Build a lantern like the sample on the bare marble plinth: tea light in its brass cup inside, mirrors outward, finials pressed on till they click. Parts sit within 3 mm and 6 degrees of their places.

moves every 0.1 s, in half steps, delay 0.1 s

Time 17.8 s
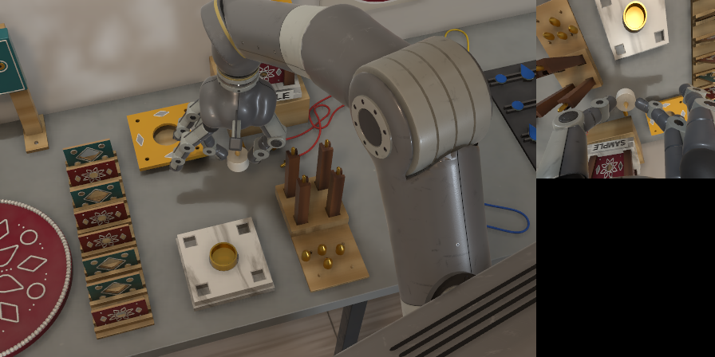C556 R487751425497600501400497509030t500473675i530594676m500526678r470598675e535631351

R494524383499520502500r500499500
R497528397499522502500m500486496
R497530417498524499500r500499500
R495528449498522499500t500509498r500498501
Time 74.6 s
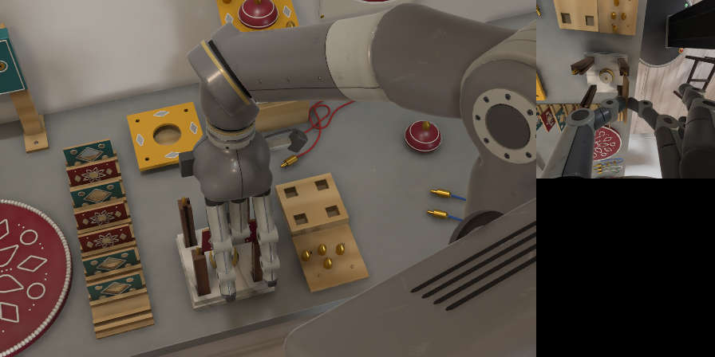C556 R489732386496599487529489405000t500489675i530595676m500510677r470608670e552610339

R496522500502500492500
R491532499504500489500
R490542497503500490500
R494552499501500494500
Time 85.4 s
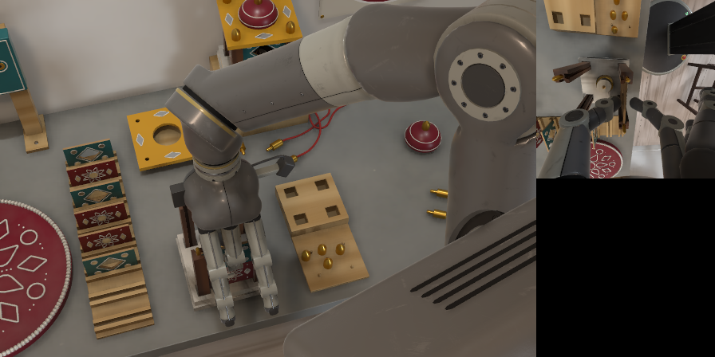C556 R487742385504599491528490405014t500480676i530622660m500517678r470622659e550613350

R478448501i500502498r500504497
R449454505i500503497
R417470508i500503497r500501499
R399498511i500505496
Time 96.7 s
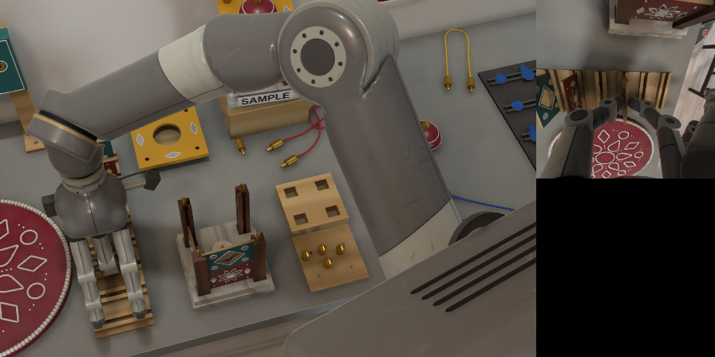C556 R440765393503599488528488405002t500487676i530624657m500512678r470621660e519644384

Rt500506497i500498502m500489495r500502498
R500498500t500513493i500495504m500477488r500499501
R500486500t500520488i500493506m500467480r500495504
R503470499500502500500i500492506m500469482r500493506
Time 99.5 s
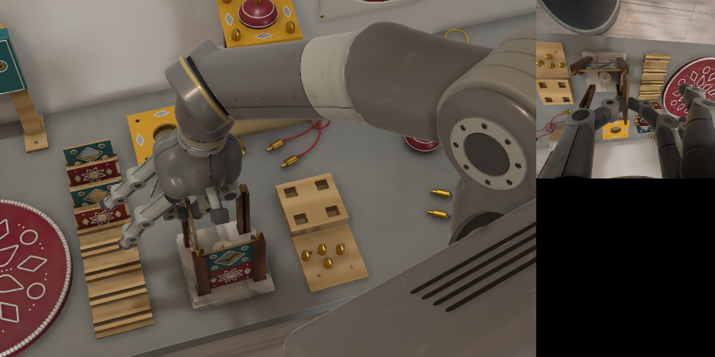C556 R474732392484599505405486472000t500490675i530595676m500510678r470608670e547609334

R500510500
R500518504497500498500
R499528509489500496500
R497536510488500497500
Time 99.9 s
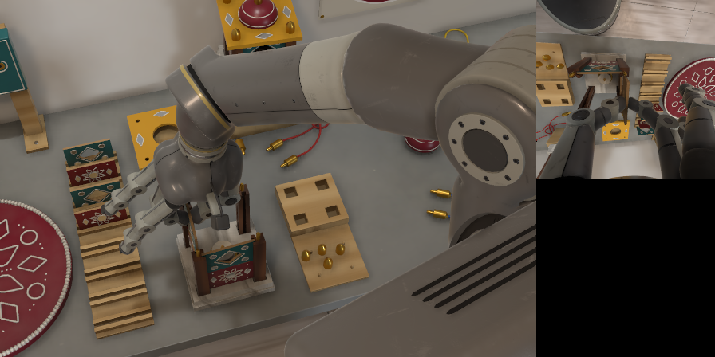C556 R474735392485599503405487472000t500490675i530595676m500510678r470608670e546611340

R499542506492500498500
R499538502496500500500
R500530500
R500520500
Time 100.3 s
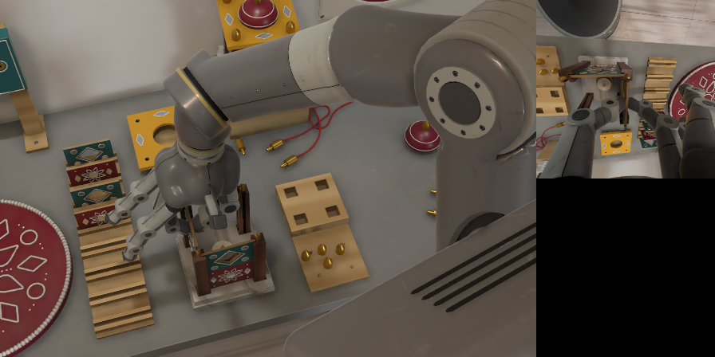C556 R474744393486599497405486473000t500490675i530595676m500510678r470608670e545613349

R500510500
hold
hold
hold
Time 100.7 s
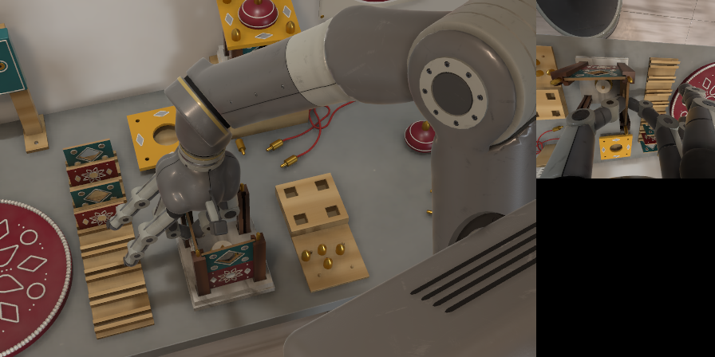C556 R474746393486599497405486473000t500490675i530595676m500510678r470608670e544614350

R500502500t500512495m500480490
R500504500t500502499m500496499
Rt500499500m500501500
Rt500497500m500502500
Rt500497500m500503500
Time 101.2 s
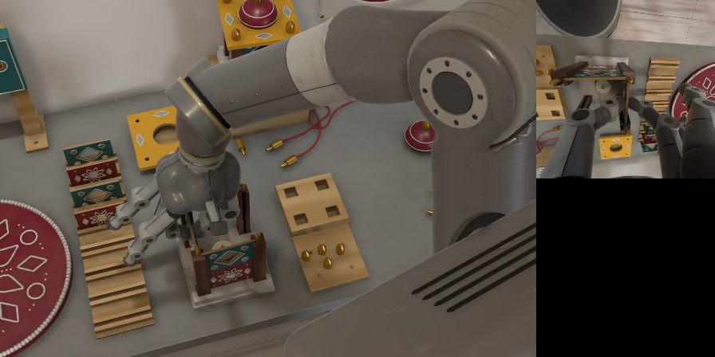C556 R474746393486599497405486473001t500488676i530595676m500512678r470608670e544614350

Rt500494500i500505497m500505500r500503498
Rt500494500i500516491r500509493
Ri500517491r500512491
R500498500i500516490
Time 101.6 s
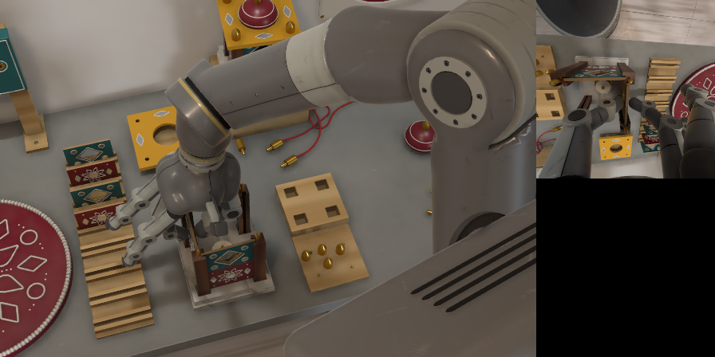C556 R474746393486599497405486473011t500482676i530605671m500517678r470612667e544614350

R500486500i500514490r500509493
R500470500i500511491
R500458500500498500500r500505496
R495452501500494500500i500504497
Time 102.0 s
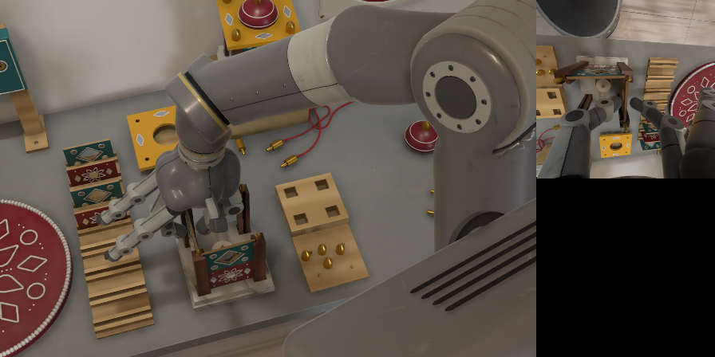C556 R474742393486599497405486473013t500481676i530622660m500518678r470622660e545612346

R471460506498476499500
R446476513499456497500r500502498e491518552
R424500523499436497500
R411520530501420498500
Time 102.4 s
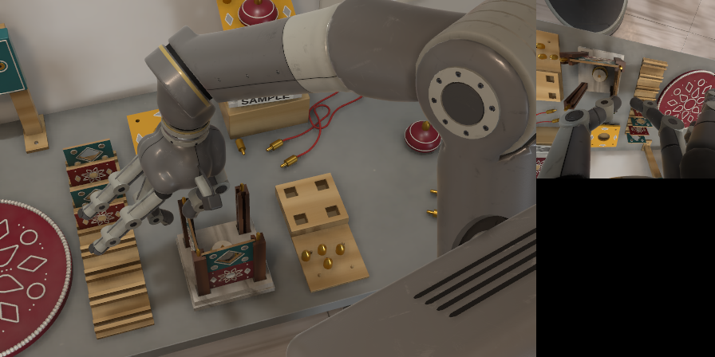C556 R463735396489599493419487443013t500481676i530625657m500518678r470623659e543616356

R410536536500416500500e440566604
R413546542500418500500
R420552551502418501500
R425558558502414501500
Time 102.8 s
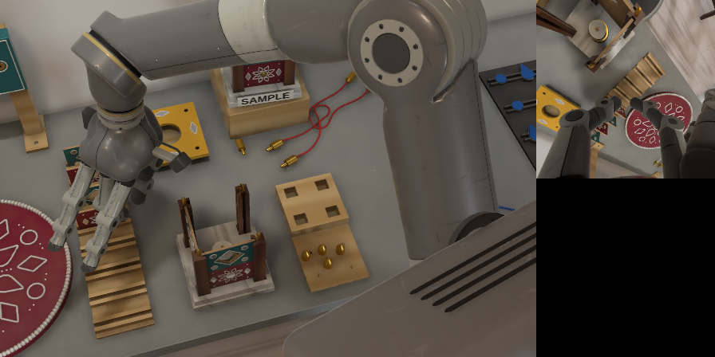C556 R446743403495599487462487408013t500481676i530625657m500518678r470623659e529633378

R439556555502420501500
R455550541503434502500
R474536524503452502500
R489524512503470502500
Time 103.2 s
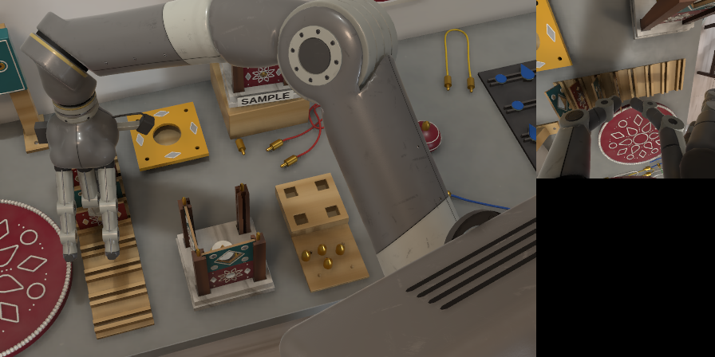C556 R434755414502599487518487402013t500481676i530625657m500518678r470623659e517650388

R495512504503486502500
R500504500502496501500
hold
hold
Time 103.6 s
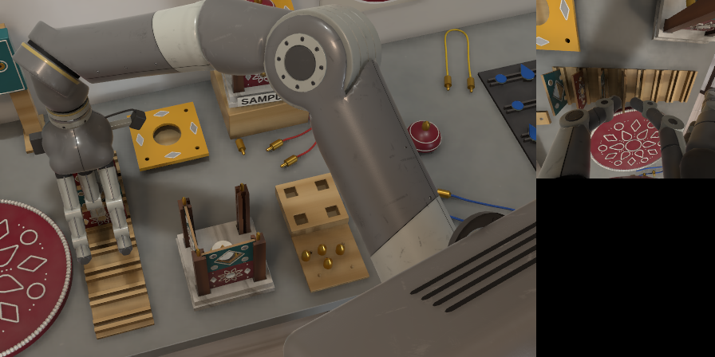C556 R433757415503599488528488405013t500481676i530625657m500518678r470623659e516651389

R500512500
R499526497
R499530497
R500524500
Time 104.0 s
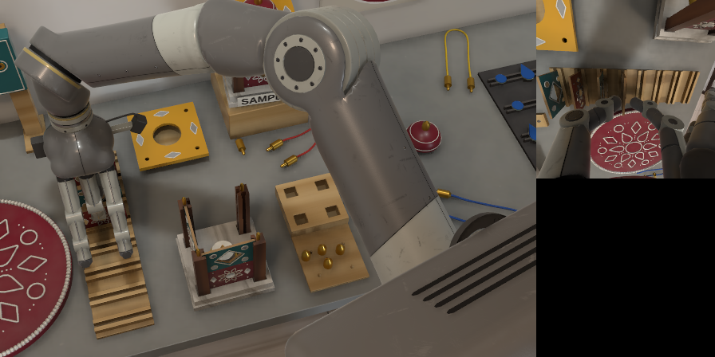C556 R433761414503599488528488405013t500481676i530625657m500518678r470623659e515653389

R502518501
R502512501t500503500m500495500r500502498
R500506500t500504500
R500504500m500494500
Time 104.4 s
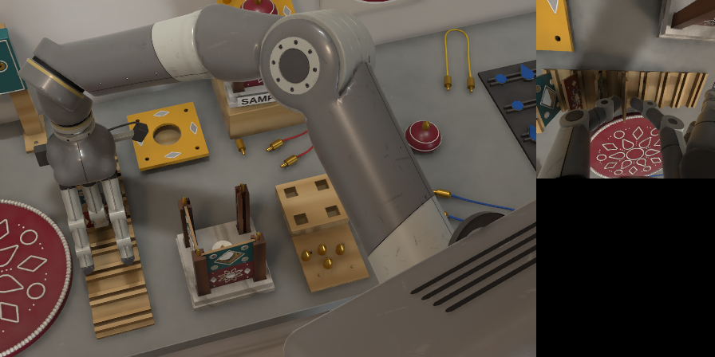C556 R433765415503599488527488405010t500482676i530625657m500516678r470622659e515654390

Rt500504501m500494500
Rt500504501m500494500
Rt500505500
Rt500504498m500493497
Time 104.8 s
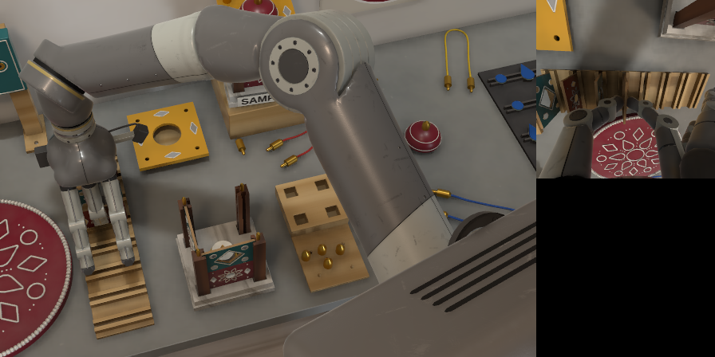C556 R433765415503599488527488405001t500486677i530625657m500510679r470622660e514654390

R500498500t500511494i500495504m500481490r500499500
R500484500t500518490i500493506m500470482r500496504
R500466500500502500500t500520489i500493506m500468481r500493506
R503444499500512500500t500520490i500492506r500493505
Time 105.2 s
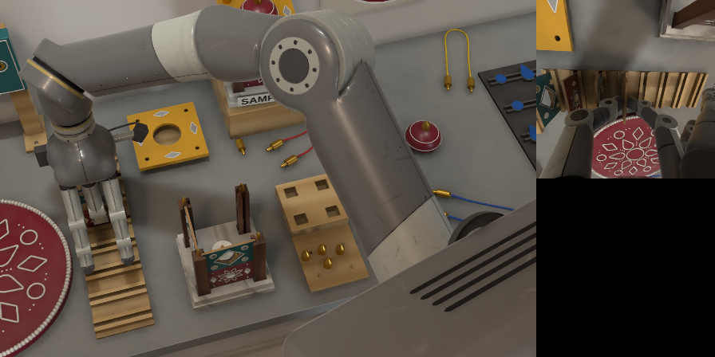C556 R433761415503599488527488404000t500488675i530619662m500508678r470617664e515653389

R510430499500528500500i500492506r500493505
R524418498500556500500i500492506r500493505
R539416497500582500500i500492505r500493505
R549428498498594499500i500492505r500495503
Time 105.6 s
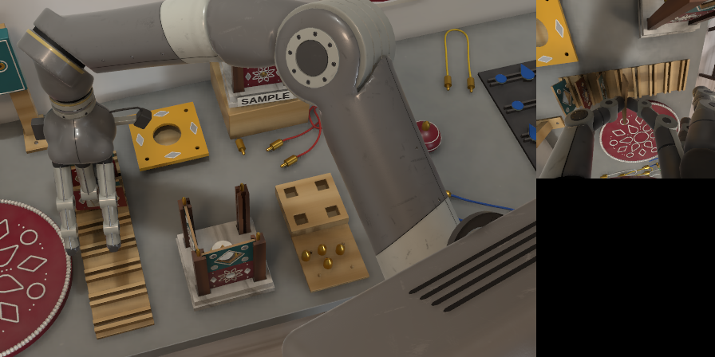C556 R438744414498599489486489402000t500488675i530609669m500508678r470609670e523640382

R555446497498598499500i500494504r500499501
R557458498498598499500i500493504r500501499
R558460499498598499500i500496502
R562462497500598500500
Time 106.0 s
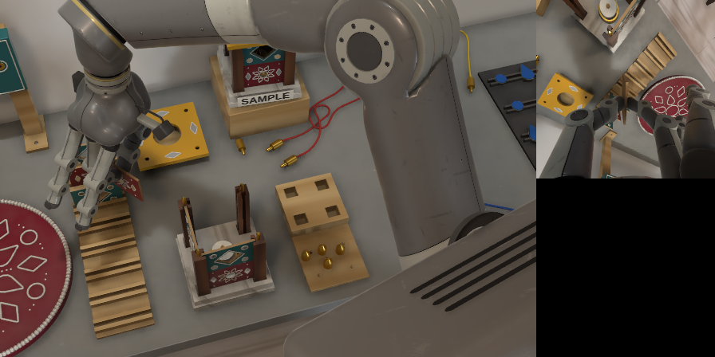C556 R449735414491599492428488432000t500488675i530602674m500508678r470604673e533626370

R566464494500598500500i500498501
R569464489498598499500
R571466485498598499500
R571472481500598500500
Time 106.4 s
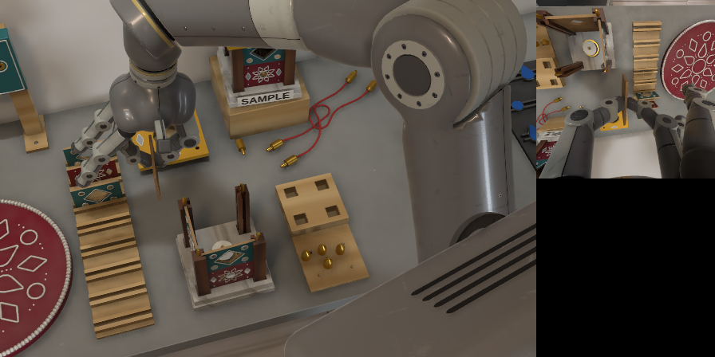C556 R464727412488599500401488502000t500488675i530599675m500508678r470603673e541615351

R567480476500596500500
R556490479498594499500
R543500486498590499500
R529508489498580499500
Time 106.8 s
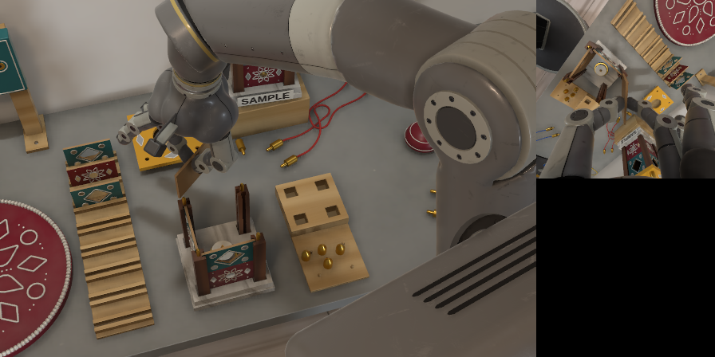C556 R477723408491599509428487569000t500488675i530599675m500508678r470603673e545610337

R518512492498572499500
R509512496501552498500
R503510499501532498500
R501506498500516500500
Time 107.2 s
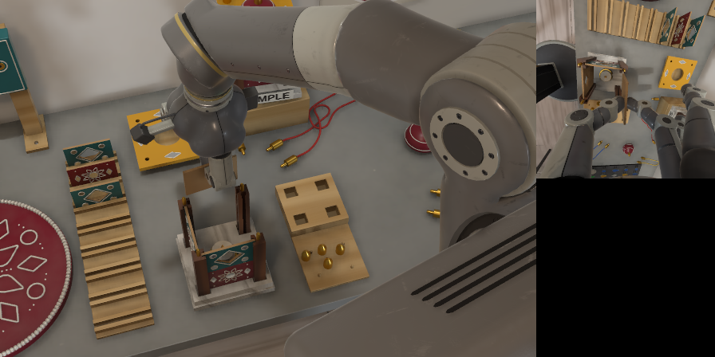C556 R481726407496599512468488594000t500488675i530599675m500508678r470603673e544610336

hold
hold
hold
R497510498502500492500
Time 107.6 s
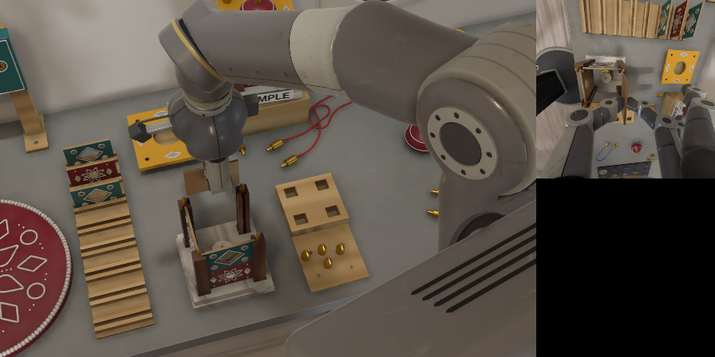C556 R481726407497599512472488595000t500488675i530599675m500508678r470603673e544610336

R492522498505500487500
R492526498504500489500
R497520498502500492500
R498512499
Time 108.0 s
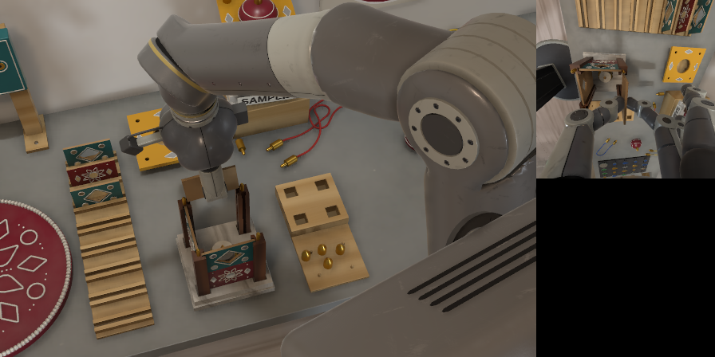C556 R480731406505599514471488595000t500488675i530599675m500508678r470603673e540612340

R497508498
R498510499
R500514500501500503500
R503520502498500508500
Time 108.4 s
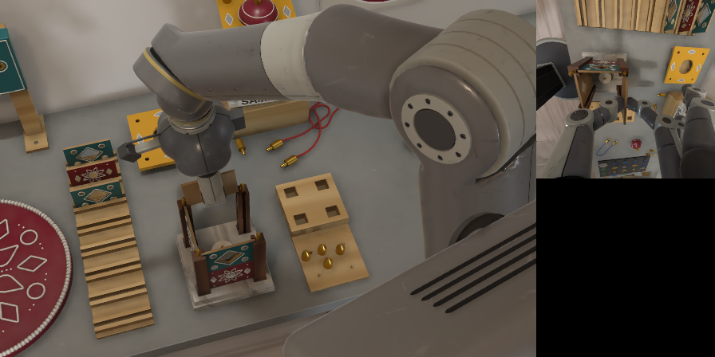C556 R480733406504599515471487595000t500488675i530599675m500508678r470603673e540612341

R508528502497500512500
R510540503497500512500
R507550500498500508500e502506529
R502560501e492512537
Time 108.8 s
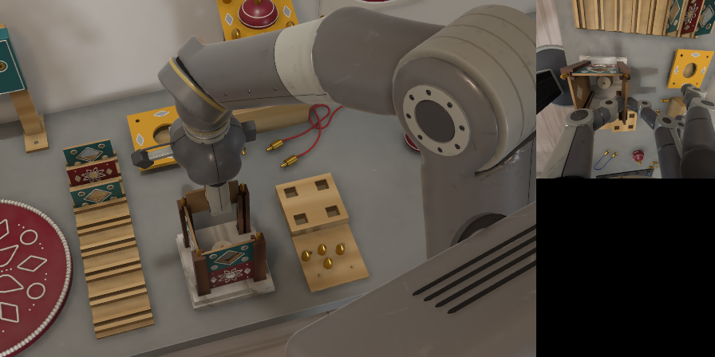C556 R481744407497599512473487595000t500488675i530599675m500508678r470603673e540613345

R500564500
R499560497
R501554498
R502540501
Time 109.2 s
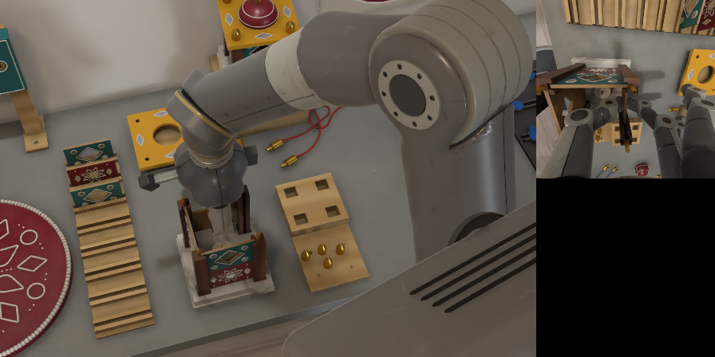C556 R481756407497599512473487595000t500488675i530599675m500508678r470603674e536617353

R500526500
R500514500
R500506500
hold
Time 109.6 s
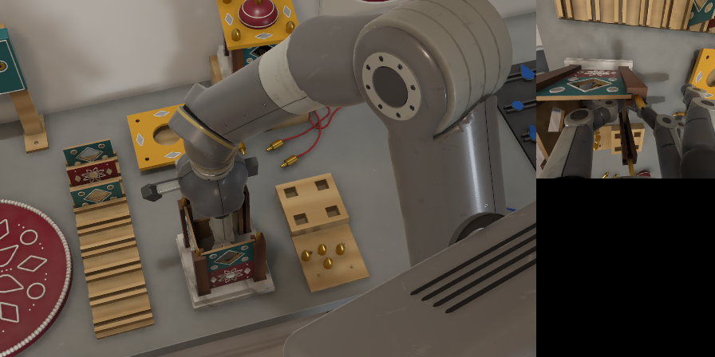C556 R481760407497599513473487595000t500488675i530599675m500508678r470603674e534618356

hold
R500502500t500515493i500499500m500476487r500504498
R500504500t500505498m500491496r500501499
R500504500t500499500i500501500m500501500r500499500
Rt500498500i500501500m500502500r500499501
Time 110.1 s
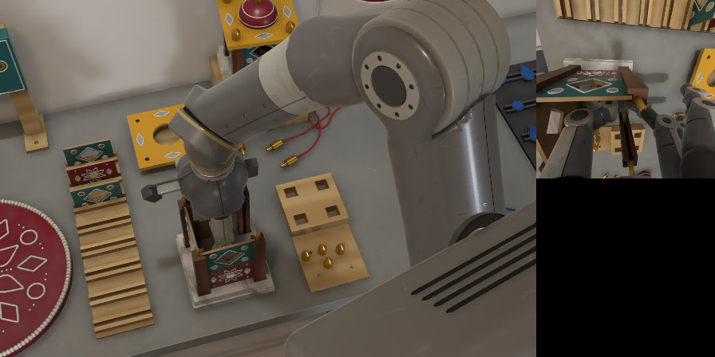C556 R481760407497599513473487595000t500487675i530598675m500510678r470603673e534618356

Rt500497500m500502500r500496502
Rt500496500m500503500
Rt500493500i500512492m500507499r500511493
Rt500495501i500514491m500506500r500516490
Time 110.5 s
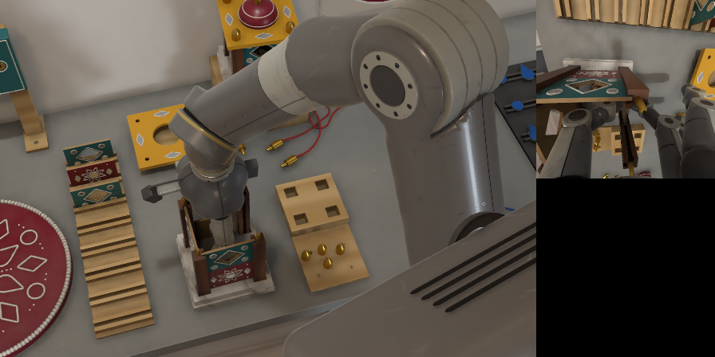C556 R481761407497599513473487595006t500484675i530599675m500513678r470600675e534618356

Rt500498500i500516490m500504500r500518487
R500496500i500515489r500512491
R500482500i500511491r500509492
R500464500500498500500r500507494
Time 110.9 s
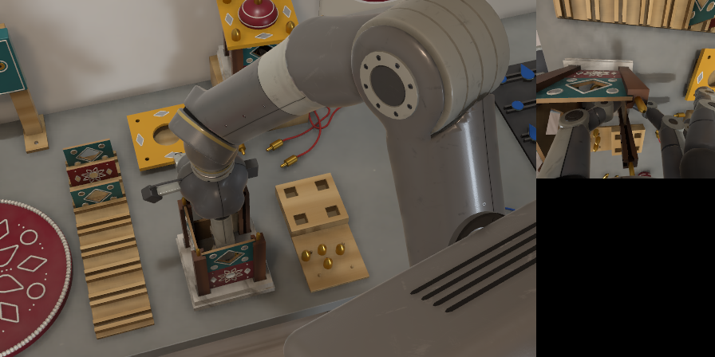C556 R481760407497599513472487595014t500481675i530619662m500517678r470619662e535618355

R502448501500492500500r500504496
R500440504500484500500i500503497r500502498
R488442516498460499500
R479448529498438499500r500501499
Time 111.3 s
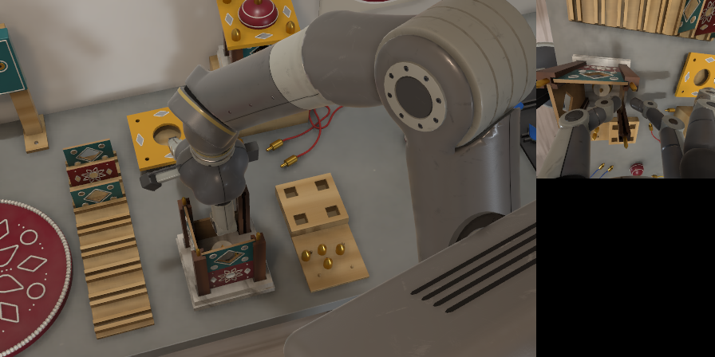C556 R481748407495599513462487592013t500481675i530619662m500518678r470624658e540614349

R465466537498422499500i500503497
R449484540498412499500i500503497
R434502538500406500500
R421516533500402500500e489546591
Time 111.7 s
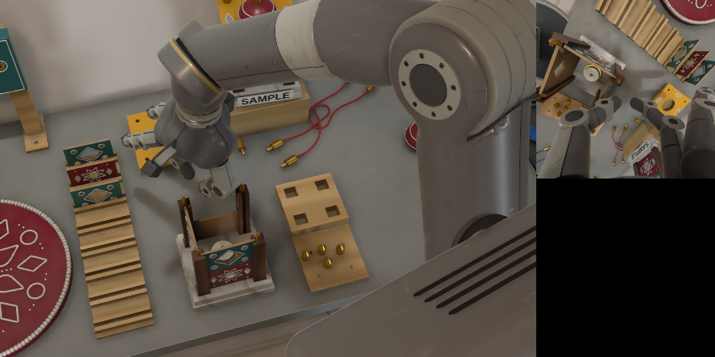C556 R471742415490599507415488552013t500481675i530616664m500518678r470624657e540619360

R416526525500400500500e481558597
R415532523499400502500i500506495
R417532519499400502500
R424530516502402501500
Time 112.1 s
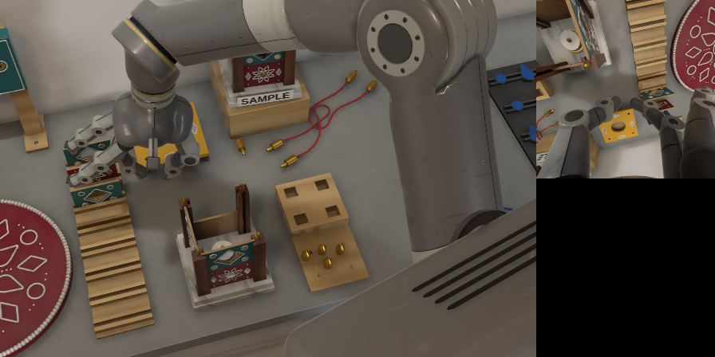C556 R452748421489599496403488477013t500481675i530616664m500518678r470624657e534634381

R430528513502404501500i500505496
R440524512502406501500i500505496
R447522511502408501500i500505496e465576545
R453520510502406501500i500504496e476590553
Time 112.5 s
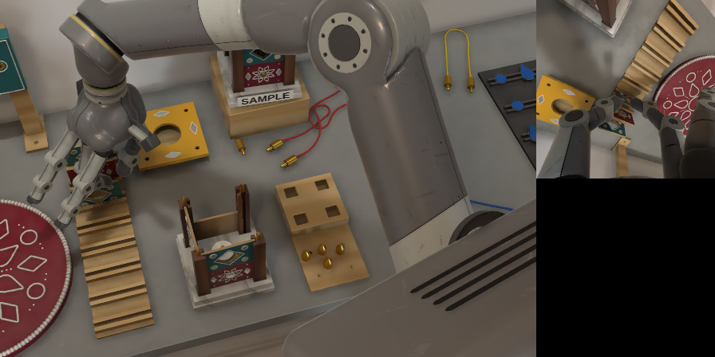C556 R438753423494599490445488418013t500481675i530621660m500518678r470624657e524651392

R463516511502408501500e479588548
R474512508502416501500e476560525
R485510503500430500500
R493504500500452500500
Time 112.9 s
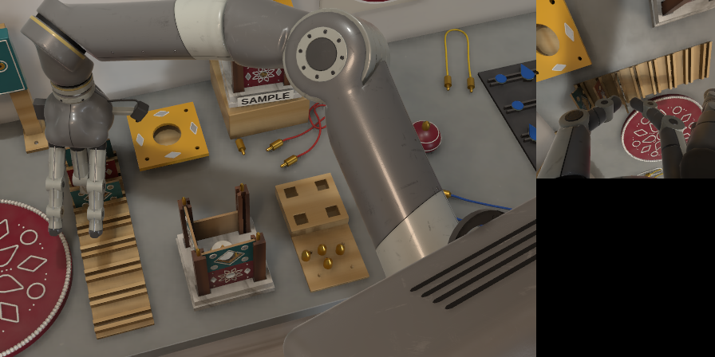C556 R431757425501599488509488401014t500481675i530624657m500518678r470624657e518665398

R497502501502472501500
R500500500502488501500
R499500497500496500500
hold
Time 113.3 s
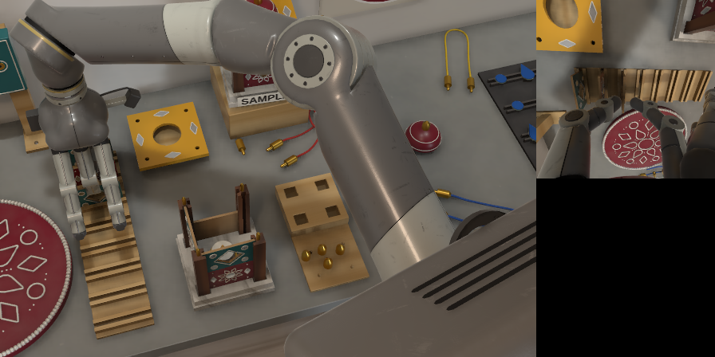C556 R430757425503599489528488405014t500481675i530624657m500518678r470624657e517665398

R500500500
R502502501
R499514502
R499528502
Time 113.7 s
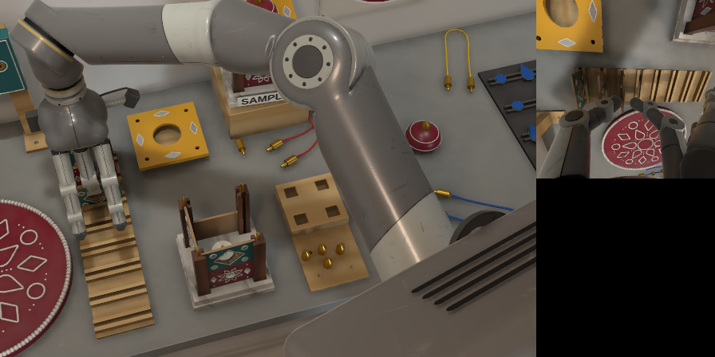C556 R430758425503599488528488405014t500481675i530624657m500518678r470624657e517666398

R500530500
R501524498
R500516500
R500510500t500504500m500496500
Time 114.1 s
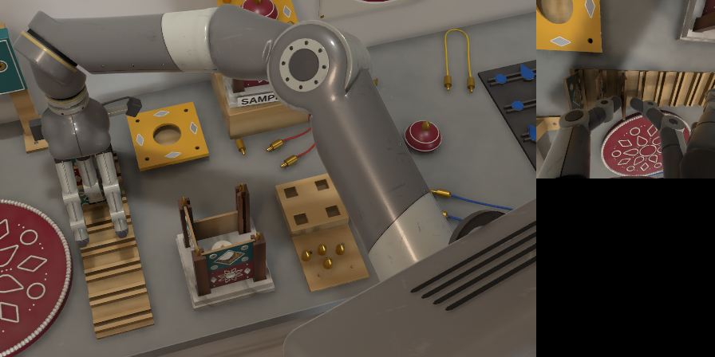C556 R430764425503599488528488405014t500481675i530624657m500518678r470624657e516668399

R500506500
R502504501m500496500
Rt500504500m500495500
R500502500
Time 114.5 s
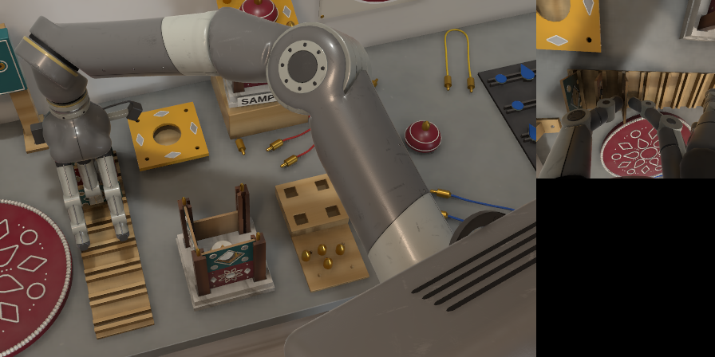C556 R430765425503599488528488405006t500484675i530624657m500514678r470624657e516669399

Rt500504500m500495500
Rt500499501m500499500
R500496500t500507497i500497503m500487494r500497503
R500482500t500514493i500493506m500476487r500493506
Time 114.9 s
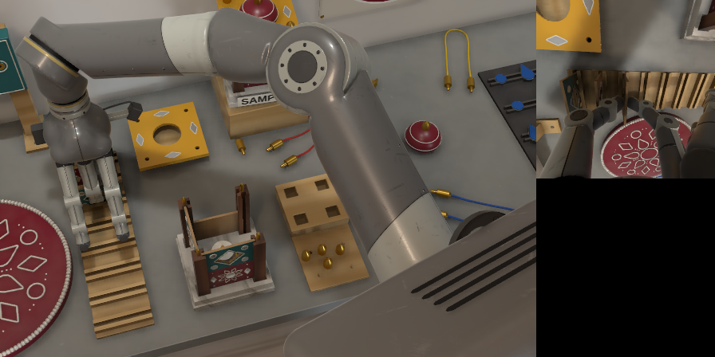C556 R430765425503599488528488405002t500486676i530624657m500511678r470624657e516669399

R501464498500504500500t500520489i500493506m500470482r500493506
R503446499500516500500t500519490i500492506m500471483r500492506e511476493
R508434498500532500500t500519491i500492506m500471484r500492506e521466491
R526424492500558500500i500492506r500492506e543446490
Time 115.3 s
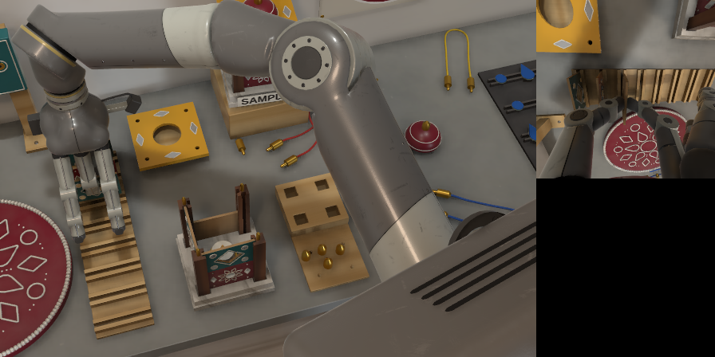C556 R430756425502599488519488403000t500488674i530616664m500509677r470616664e519663398

R540420486500582500500i500492505r500492505
R552432482498588499500i500492505r500492505
R558448480498586499500i500492505r500492505
R560456479499588502500i500492505r500492505
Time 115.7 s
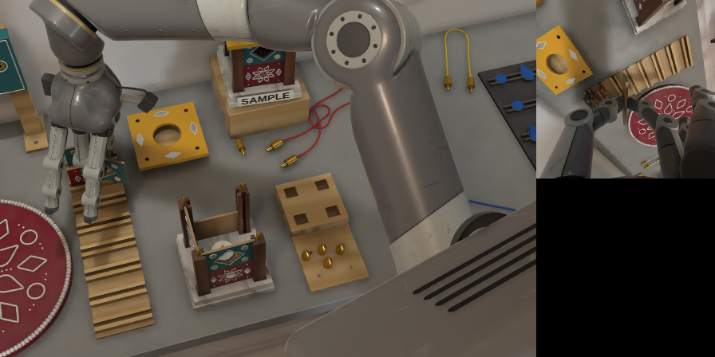C556 R440741422495599490460489409000t500488675i530606671m500509677r470606671e534647393

R563458479499590502500e571432458
R566460478497590501500
R567462476497592501500
R568460474498594499500
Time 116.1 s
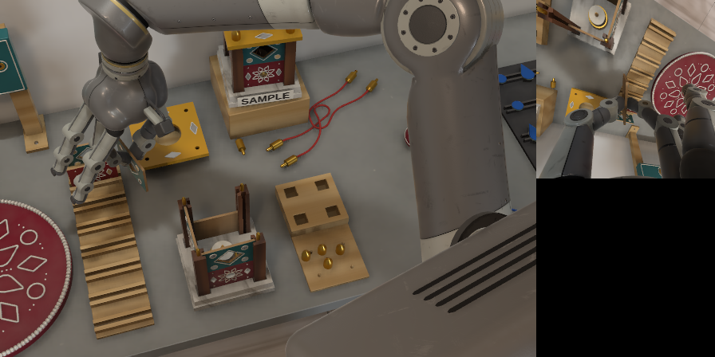C556 R454732417489599496411488456000t500488675i530600675m500509677r470600675e549630380

R573460473498596499500
R574464471498598499500
R573472470498598499500
R563484471498598499500e500458401
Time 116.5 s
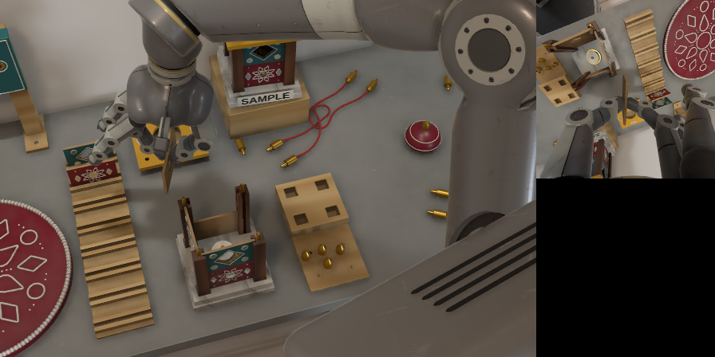C556 R470723411488599505405487530000t500488675i530599675m500509677r470599675e553615354

R552500477498598499500
R539510485497590501500
R520516489498578499500
R510516494498560499500
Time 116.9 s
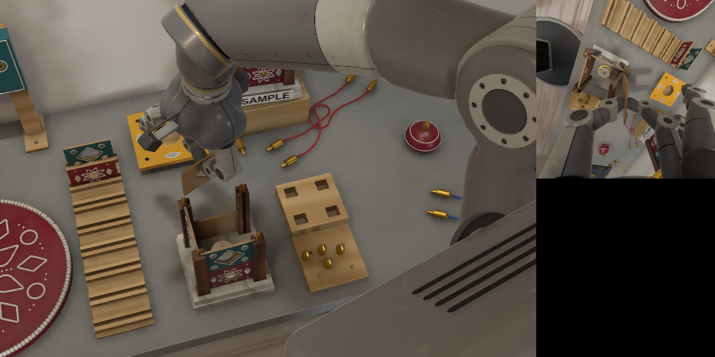C556 R480724407493599510449488585000t500488675i530599675m500509677r470599675e551611342

R504512498500538500500
R503506499500520500500
R500502500
hold
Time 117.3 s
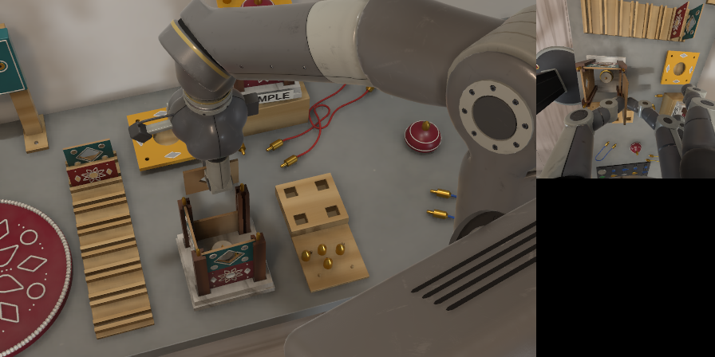C556 R481726406496599511473488596000t500488675i530599675m500509677r470599675e550611342

hold
hold
R497512498502498492500
R492522498502496485500
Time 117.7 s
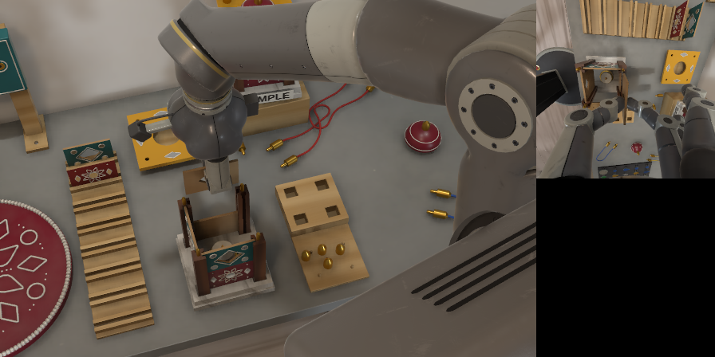C556 R481726407497599512472488595000t500488675i530599675m500509677r470599675e550611344

R491526499503496488500
R496522500502498492500
R498512496
R495508497
